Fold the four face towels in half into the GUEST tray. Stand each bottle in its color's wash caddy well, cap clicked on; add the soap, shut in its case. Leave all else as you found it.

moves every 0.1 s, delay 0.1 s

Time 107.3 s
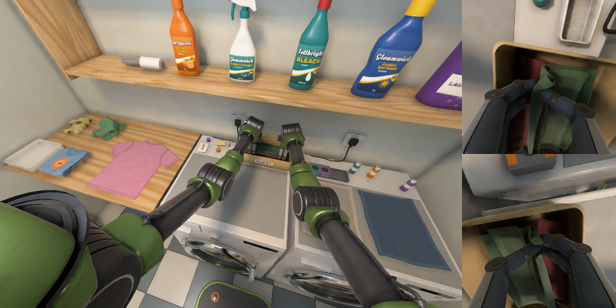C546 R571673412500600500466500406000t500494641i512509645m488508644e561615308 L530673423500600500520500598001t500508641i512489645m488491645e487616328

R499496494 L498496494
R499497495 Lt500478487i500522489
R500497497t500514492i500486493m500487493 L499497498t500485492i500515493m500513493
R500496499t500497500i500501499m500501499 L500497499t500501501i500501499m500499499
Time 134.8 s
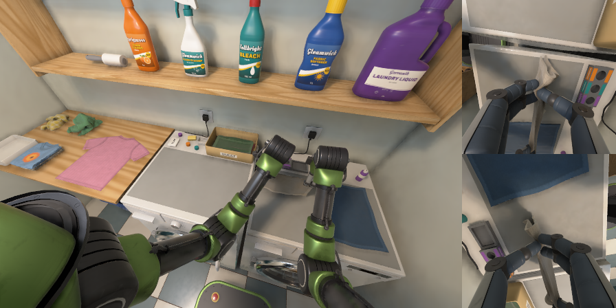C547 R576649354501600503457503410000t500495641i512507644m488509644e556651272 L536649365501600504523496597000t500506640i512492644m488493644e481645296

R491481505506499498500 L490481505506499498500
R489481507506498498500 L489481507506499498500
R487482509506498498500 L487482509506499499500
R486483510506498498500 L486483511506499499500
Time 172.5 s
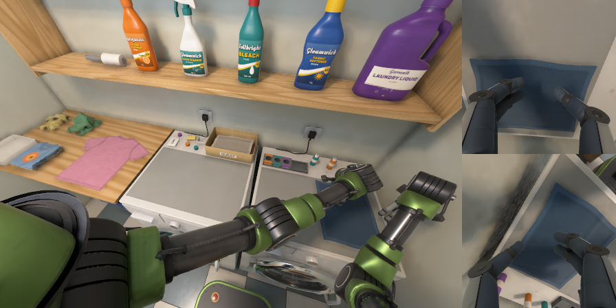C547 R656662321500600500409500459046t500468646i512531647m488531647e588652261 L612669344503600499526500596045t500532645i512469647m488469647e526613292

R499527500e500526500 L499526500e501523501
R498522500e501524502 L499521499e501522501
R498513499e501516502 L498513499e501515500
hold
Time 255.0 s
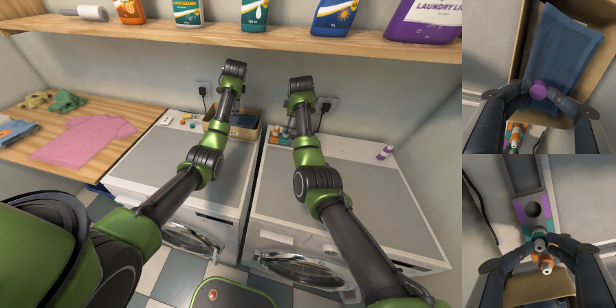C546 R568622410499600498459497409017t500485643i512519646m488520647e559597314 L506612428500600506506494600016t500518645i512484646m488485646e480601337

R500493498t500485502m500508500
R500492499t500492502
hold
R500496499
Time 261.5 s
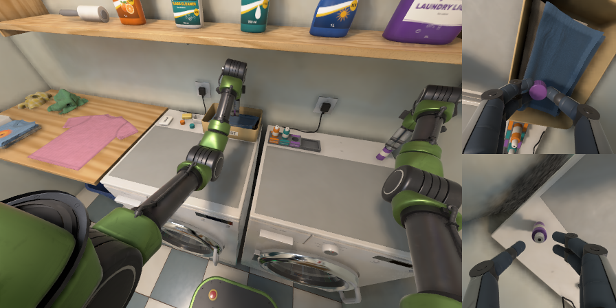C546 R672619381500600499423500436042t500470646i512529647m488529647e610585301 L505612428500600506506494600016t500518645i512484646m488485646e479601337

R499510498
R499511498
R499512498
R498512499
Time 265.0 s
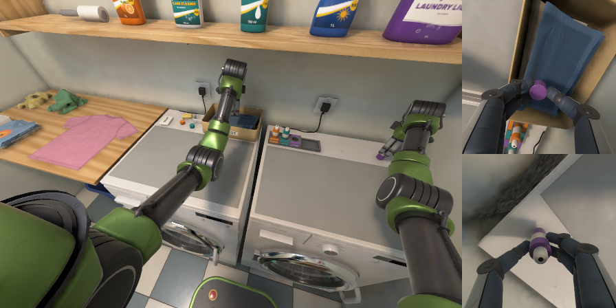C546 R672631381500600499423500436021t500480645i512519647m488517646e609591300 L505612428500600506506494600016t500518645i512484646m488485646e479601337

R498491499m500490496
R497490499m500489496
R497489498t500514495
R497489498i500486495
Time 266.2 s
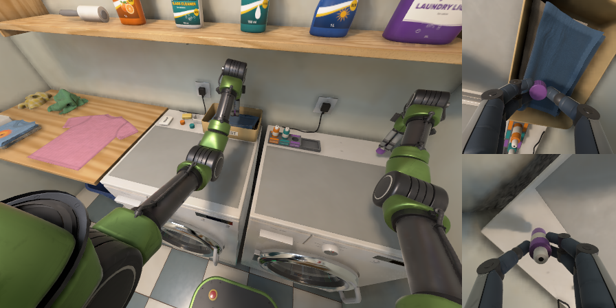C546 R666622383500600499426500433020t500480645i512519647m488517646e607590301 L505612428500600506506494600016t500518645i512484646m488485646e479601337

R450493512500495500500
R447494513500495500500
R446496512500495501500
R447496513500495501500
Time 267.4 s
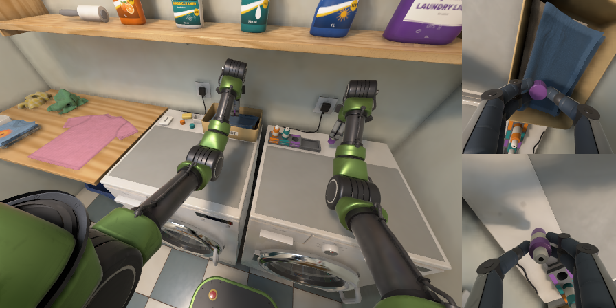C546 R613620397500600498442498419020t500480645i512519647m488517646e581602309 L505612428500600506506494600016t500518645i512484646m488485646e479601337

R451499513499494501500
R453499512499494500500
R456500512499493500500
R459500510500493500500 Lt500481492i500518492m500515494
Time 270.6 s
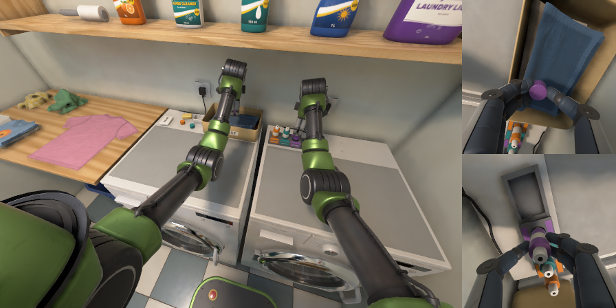C546 R580624406500600495456496410020t500480645i512518647m488516646e565600313 L506612428500600506506494600016t500518645i512484646m488485646e480601337

R500503499
R500502499
hold
hold
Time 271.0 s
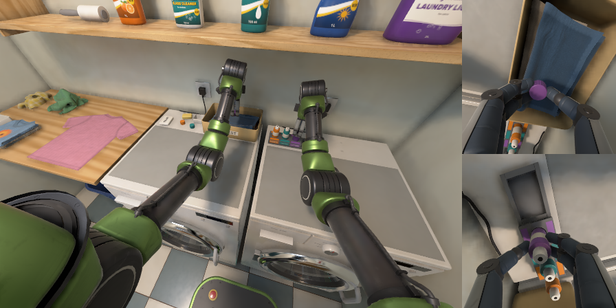C546 R580625407500600495456496410020t500480645i512518647m488516646e565600313 L506612428500600506506494600016t500518645i512484646m488485646e480601337

hold
R500500498
R500501498
R500503498
R499504498
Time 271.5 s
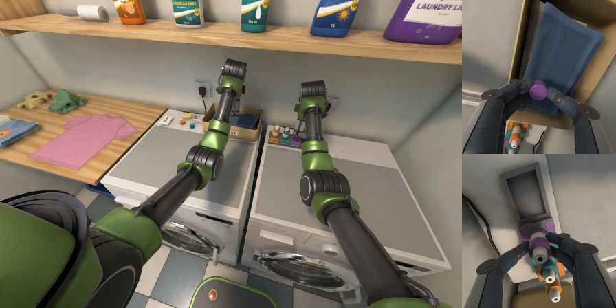C546 R580626407500600495456496410020t500480645i512518647m488516646e565600313 L506612428500600506506494600016t500518645i512484646m488485646e480601337

R499505498
R499505498
R500505499
R500503499
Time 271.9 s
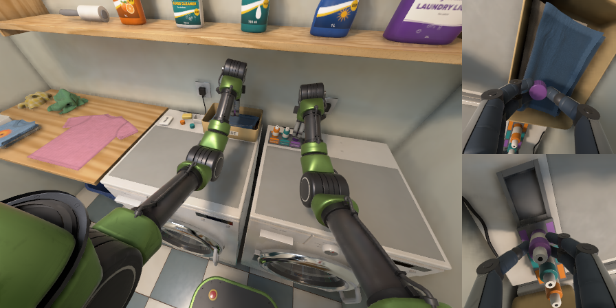C546 R580628406500600495456496410020t500480645i512518647m488516646e565602312 L506612428500600506506494600016t500518645i512484646m488485646e480601337

hold
R500500498
hold
hold
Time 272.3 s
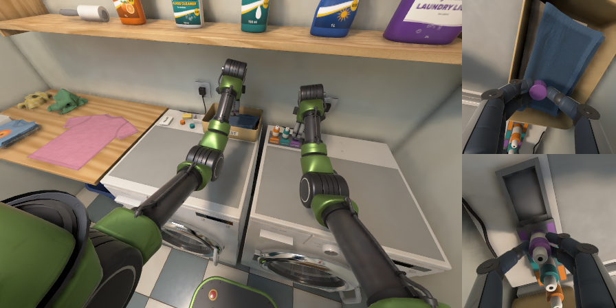C546 R580629406500600495456496410020t500480645i512518647m488516646e565602312 L506612428500600506506494600016t500518645i512484646m488485646e480601337

hold
R500499499t500510497i500490497m500492497
Rt500503499i500497499m500497499
Rt500499500i500501500m500501500
Rt500498500i500502500m500502500
Rt500497500i500503500m500503500
Rt500496500i500504500m500504500
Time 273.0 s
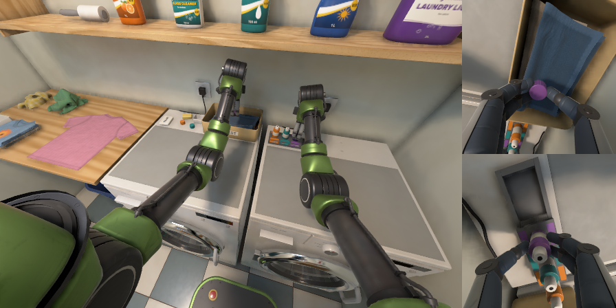C546 R580629406500600495456496410025t500478645i512520647m488518646e565602312 L506612428500600506506494600016t500518645i512484646m488485646e480601337

Rt500491500i500510500m500511500
Rt500494500i500508500
hold
Rt500499500
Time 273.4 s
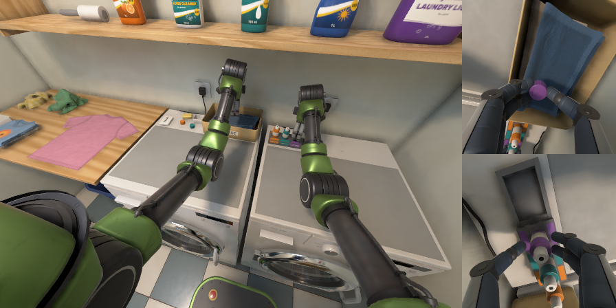C546 R580629406500600495456496410041t500470645i512528647m488528646e565602312 L506612428500600506506494600016t500518645i512484646m488485646e480601337

hold
R500498499
R500496498
R500493498
R500491498t500499500
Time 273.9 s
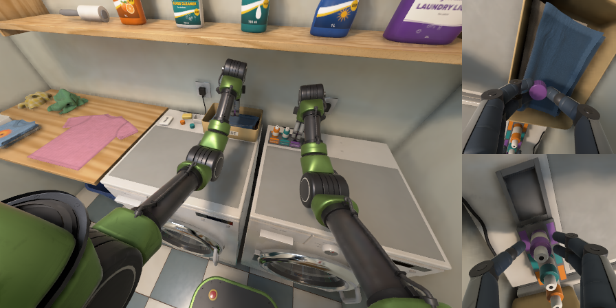C546 R580628406500600495456496410042t500470645i512530647m488530646e565602312 L506612428500600506506494600016t500518645i512484646m488485646e480601337

R500489499
R500488499
R500487499
R500486498
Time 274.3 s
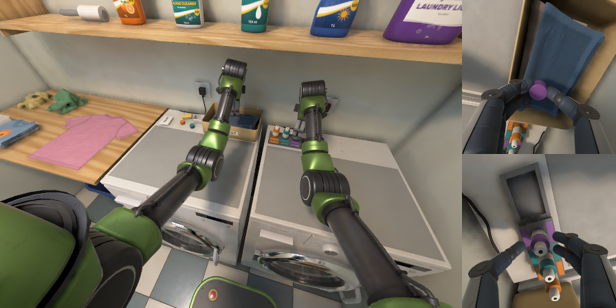C546 R580625406500600495456496410043t500469645i512530647m488530646e565600313 L506612428500600506506494600016t500518645i512484646m488485646e480601337

R500484498
R499483499
R499483499
R500485499t500498500i500502499m500502500
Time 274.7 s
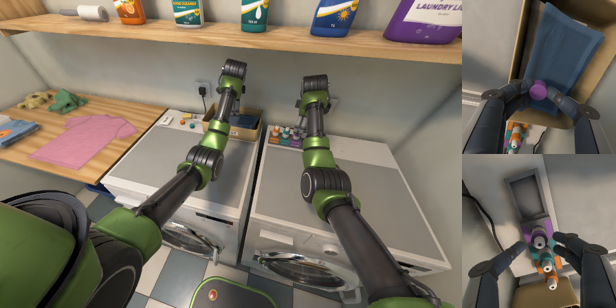C546 R580620406500600496456496410043t500469645i512530647m488530646e565598314 L506612428500600506506494600016t500518645i512484646m488485646e480601337

R504485497
R510485495t500497500i500503500m500503500
R517486492
R523488489t500497500i500503500m500503500
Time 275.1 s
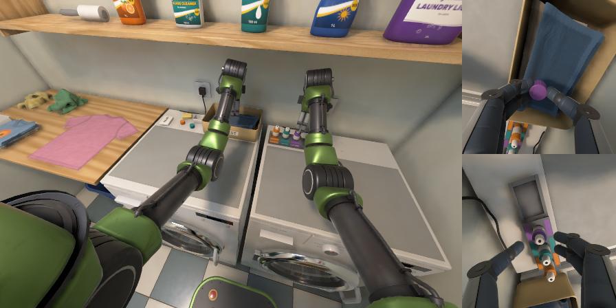C546 R582614405500600496456496410048t500467645i512532647m488532646e567595314 L506612428500600506506494600016t500518645i512484646m488485646e480601337

R527490488500502500500i500502500
R528492487501504500500t500497500i500503500m500503500
R529493486501505499500
R530494484501505499500t500498500i500503500m500503500
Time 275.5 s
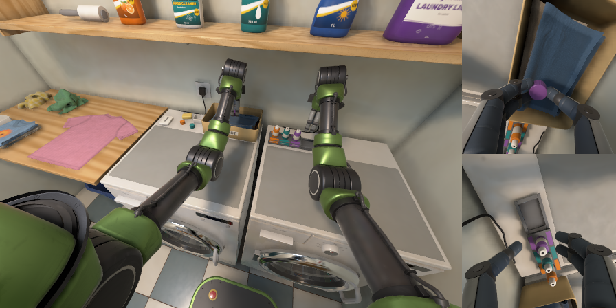C546 R591612402500600496454497411053t500464645i512534647m488534646e570596314 L506612428500600506506494600016t500518645i512484646m488485646e480601337

R532495482501505500500t500498500
R534495481501506500500t500498500i500503500m500503500
R535496480501506500500t500498500i500502500
R537496479501506500500t500498500i500502500m500502500
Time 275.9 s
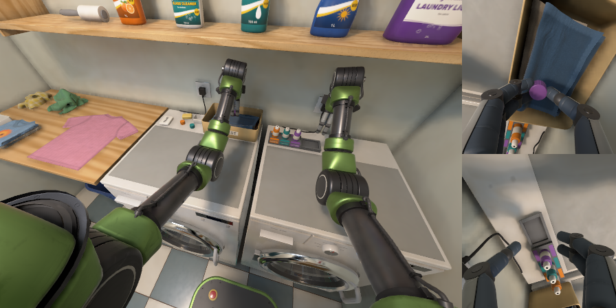C546 R603610396500600498447498415058t500462645i512537647m488537646e577600311 L506612428500600506506494600016t500518645i512484646m488485646e480601337

R537497478501505500500t500498500
R537497478501505500500t500498500i500502500m500502500
R534497479501504500500
R532498481500504500500t500498500i500502500
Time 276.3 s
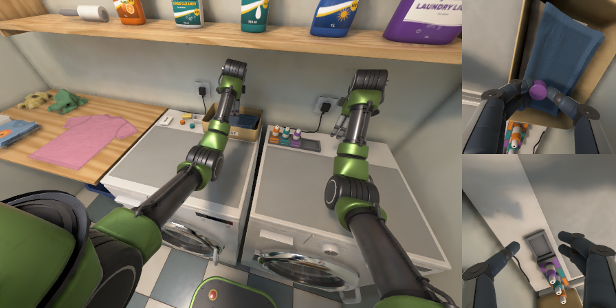C546 R615609390500600499443499418061t500460645i512538646m488539646e582602308 L506612428500600506506494600016t500518645i512484646m488485646e479601337

R527498483500503500500
R524499485500503499500
R519499487501503499500
R514499490
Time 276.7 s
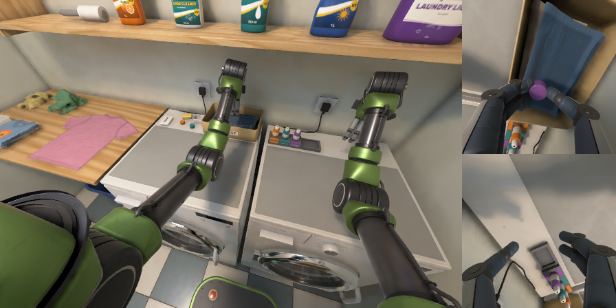C546 R624609384500600499440499420063t500459645i512540646m488539646e588604306 L506612428500600506506494600016t500518645i512484646m488485646e479601337

R508499494
hold
hold
hold
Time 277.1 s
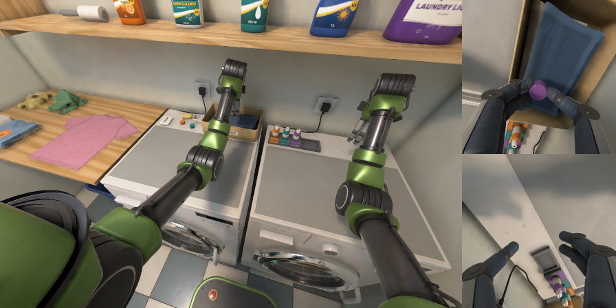C546 R627609383500600500438500421064t500459645i512540646m488539646e590605305 L505612428500600506506494600016t500518645i512484646m488485646e479601337

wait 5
L502499498
L506499497500501500500
L510498496
R499499499 L512498495500502500500
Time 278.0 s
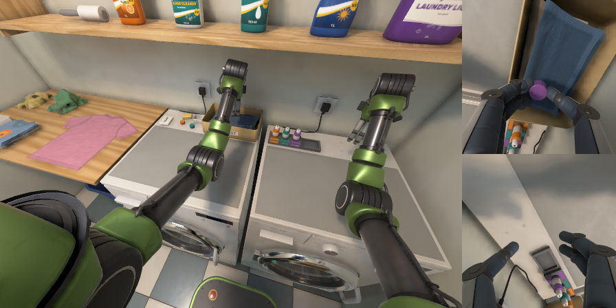C546 R627609383500600500438500421064t500459645i512540646m488539646e590605305 L507612428500600506507494600016t500518645i512484646m488485646e480601337

L515497494500503500500
L518497493500503500500
L521497492500503500500
L523498491500504500500
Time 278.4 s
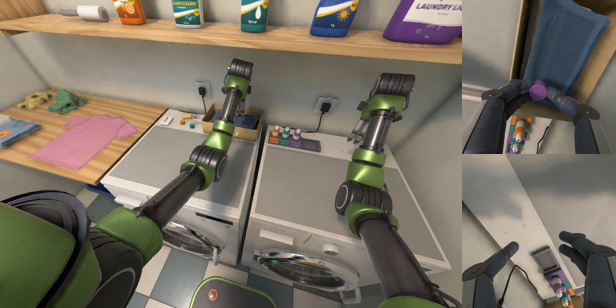C546 R627609383500600500438500421064t500459645i512540646m488539646e590605305 L512611426500600506509494599016t500518645i512484646m488485646e482601336

L526498491500504500500
L529498490500505500500
L532497489499505500500
L534497488499506500500
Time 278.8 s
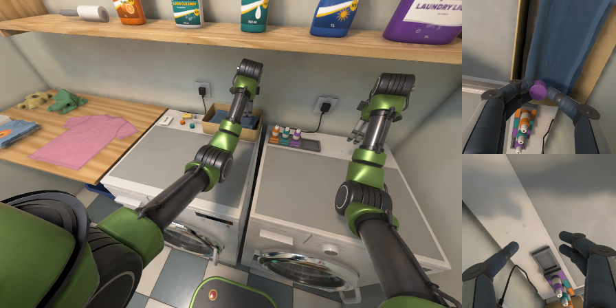C546 R627609383500600500438500421064t500459645i512540646m488539646e590605305 L522611424501600506515494599016t500518645i512484646m488485646e487600335

L534497488500506500500
L534498488500506500500
L534498489500506499500
L534498489500505499500
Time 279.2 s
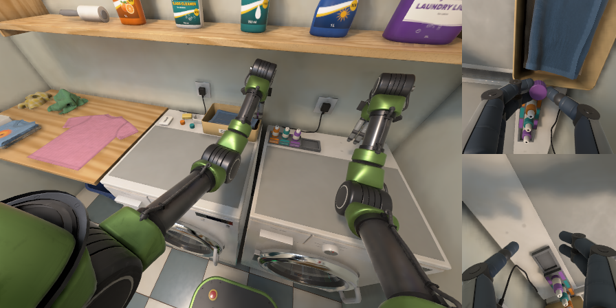C546 R627609383500600500438500421064t500459645i512540646m488539646e590605305 L534610420501600505522495598016t500518645i512484646m488485646e492597333

L534498488500505499500
L533499488500506500500
L533499488500506500500
L533499489499506500500
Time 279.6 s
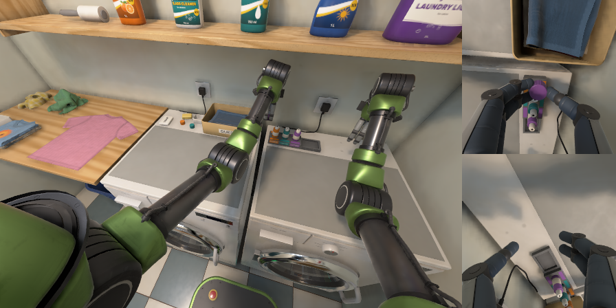C546 R627609383500600500438500421064t500459645i512540646m488539646e589605305 L546610416501600505528495596016t500518645i512484646m488485646e498594331

L534499489499506500500
L534500488499507500500
L534500487500507500500
L534501488500507500500
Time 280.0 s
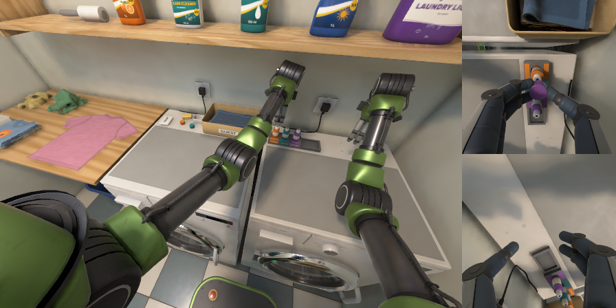C546 R627609383500600500438500421064t500459645i512540646m488539646e589605305 L558610413501600503535497593016t500518645i512484646m488485646e503589330

L533501488500507500500
L531501489499507500500
L527501490500507500500
L522501492500506500500
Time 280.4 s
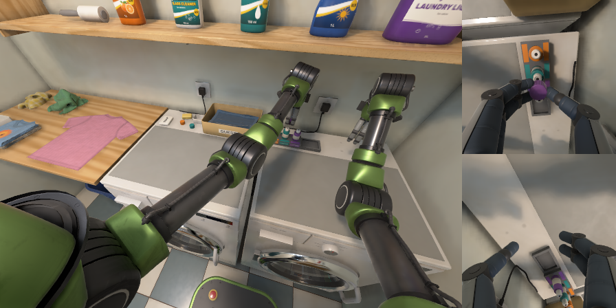C546 R627609383500600500438500421064t500459645i512540646m488539646e589605305 L570611409501600502543498590016t500518645i512484646m488485646e509582328

L517502493500504499500
L514502494
L511504495
L508503496
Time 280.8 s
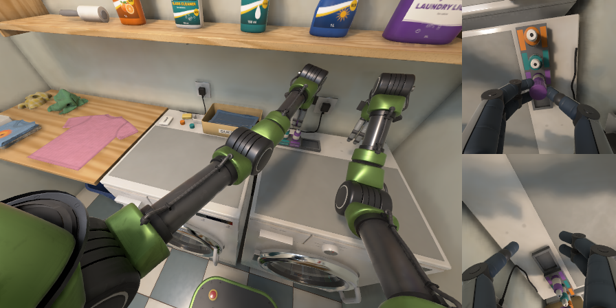C546 R627609383500600500438500421064t500459645i512540646m488539646e589605305 L577612407501600502547498588016t500518645i512484646m488485646e512576326

L506503496
L504503496
L502502497
L501502497
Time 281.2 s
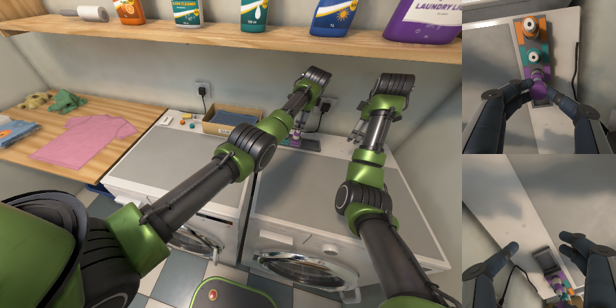C546 R627609383500600500438500421064t500459645i512540646m488539646e589605305 L580613407501600502547497588016t500518645i512484646m488485646e513572326

hold
hold
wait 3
L497500498
L497501497
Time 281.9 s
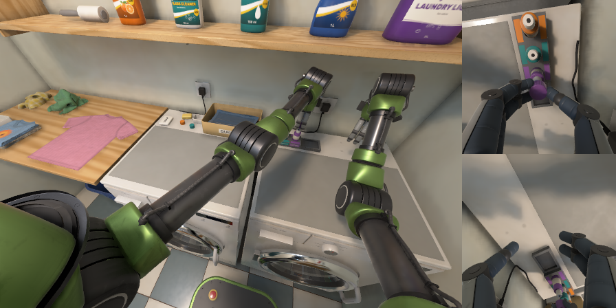C546 R627609383500600500438500421064t500459645i512540646m488539646e589605305 L580614407501600502547497588016t500518645i512484646m488485646e513571326

L497503497
L497504497
L497505497
L497505497
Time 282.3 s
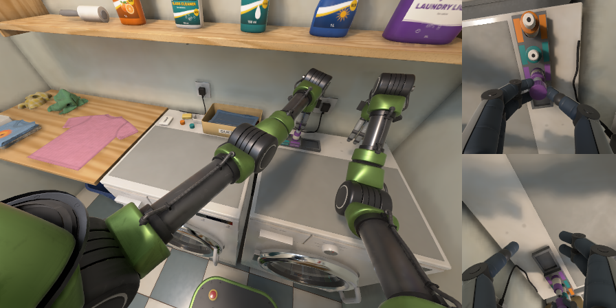C546 R627609383500600500438500421064t500459645i512540646m488539646e589605305 L580615406501600502547497588016t500518645i512484646m488485646e513572325

L497504497
L497503497
hold
hold
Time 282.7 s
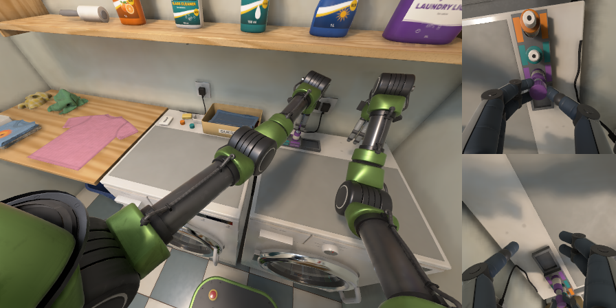C546 R627609383500600500438500421064t500459645i512540646m488539646e589605305 L580617406501600502547497588016t500518645i512484646m488485646e513575325

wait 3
L498500498
L498501498
L498502498
L498503498
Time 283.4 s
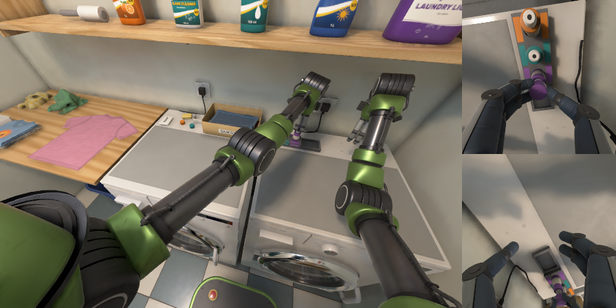C546 R627609383500600500438500421064t500459645i512540646m488539646e589605305 L580617406501600502547497588016t500518645i512484646m488485646e513575325

L497504499
L497504499
L497504498
L498503498
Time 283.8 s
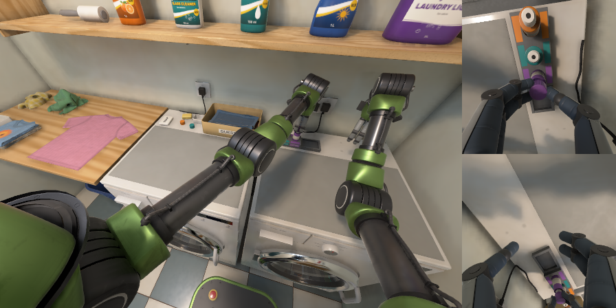C546 R627609383500600500438500421064t500459645i512540646m488539646e589605305 L580619406501600502547497588016t500518645i512484646m488485646e513575325

hold
hold
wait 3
L497500498
L497501498
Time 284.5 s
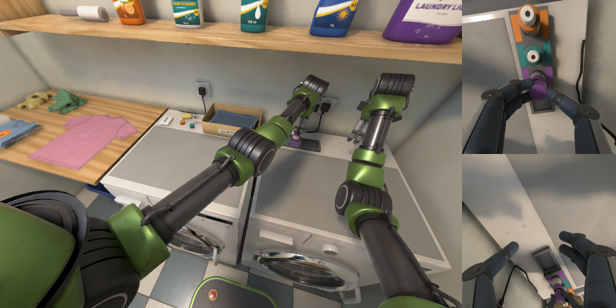C546 R627609383500600500438500421064t500459645i512540646m488539646e589605305 L580620406501600502547497588016t500518645i512484646m488485646e513576325

L497502498
L498502498
hold
hold
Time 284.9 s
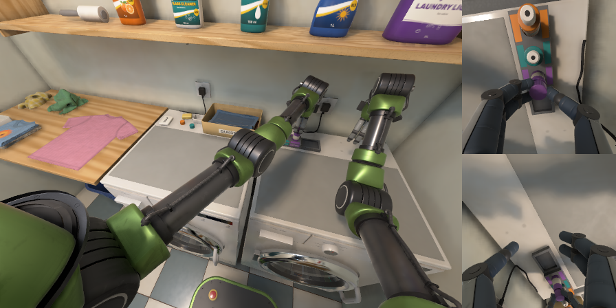C546 R627609383500600500438500421064t500459645i512540646m488539646e589605305 L580621406501600502547497588016t500518645i512484646m488485646e513576325

hold
L498501498
L497502498
L497503498
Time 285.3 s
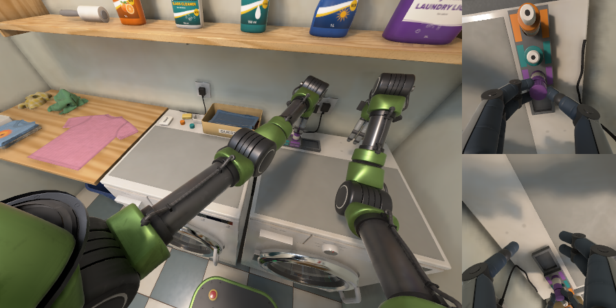C546 R627609383500600500438500421064t500459645i512540646m488539646e589605305 L580621406501600502547497588016t500518645i512484646m488485646e513576325

L497504498
hold
hold
L498505498
L498506498
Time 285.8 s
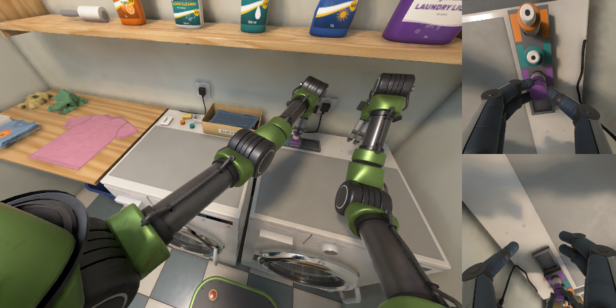C546 R627609383500600500438500421064t500459645i512540646m488539646e589605305 L580621407502600503547497588016t500518645i512484646m488485646e513576325

hold
hold
L497507498
L497509498
hold
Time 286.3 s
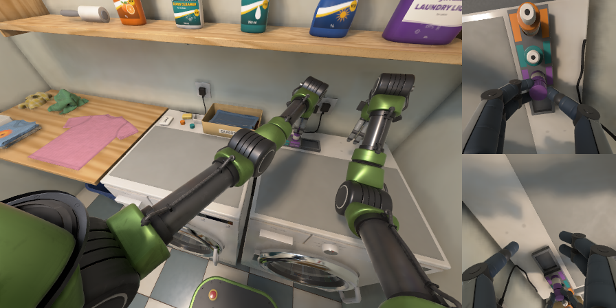C546 R627609383500600500438500421064t500459645i512540646m488539646e590605305 L580621407502600503547497588016t500518645i512484646m488485646e513576326

Li500517493m500514495
R499499500
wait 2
L498510498
L498511498
hold
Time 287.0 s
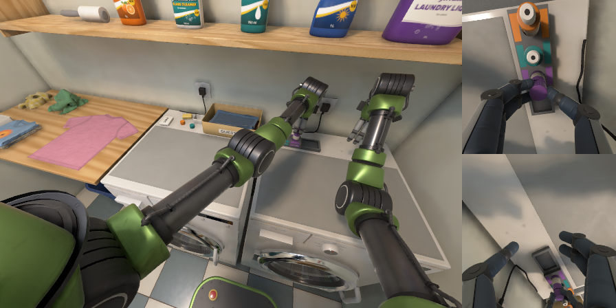C546 R627609383500600500438500421064t500459645i512540646m488539646e590605305 L580621407502600503547496588016t500518645i512484645m488485646e513576326

hold
hold
L497513498t500480491i500516494m500515494
L497514498
